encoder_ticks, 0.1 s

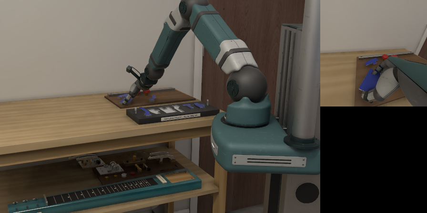R joints 54 45 96 -12 52, 494 -546 24, 61 -4 -79, -6 -100 0, 37, tips 15 11 125, 15 81 125, 6 44 71. Torso joints 581. Base. Camera 230 1139 454, 7 -96 -26, -100 -7 1
2667,2558,3136,1916,2642,37,15,11,125,15,81,125,6,44,71,581,0,0,2048

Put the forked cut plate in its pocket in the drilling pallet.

2664,2558,3095,2005,2557,33,15,13,125,15,79,125,6,44,71,581,0,0,2048
